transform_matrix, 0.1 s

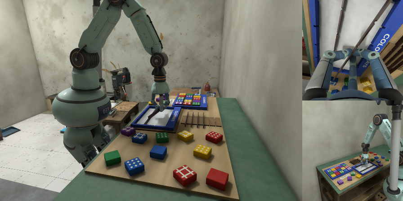R 411 -34 61, 0 -1 -100, 98 -20 0, 0, tips 0 -9 144, 5 4 142, -5 4 142. Base. Camera 597 -852 366, -27 92 -29, 96 26 -5
matrix: 0.203 0.979 0.000 0.411 0.979 -0.203 -0.006 -0.034 -0.006 0.002 -1.000 0.061; gripper: 0.000; thumb: 0.000 -0.009 0.144; index: 0.005 0.004 0.142; middle: -0.005 0.004 0.142
base: 0.000 0.000 0.000

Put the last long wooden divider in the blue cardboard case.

matrix: 0.117 0.993 0.001 0.413 0.993 -0.117 -0.006 -0.033 -0.006 0.002 -1.000 0.060; gripper: 0.018; thumb: 0.000 0.011 0.130; index: -0.017 -0.010 0.123; middle: 0.018 -0.010 0.123
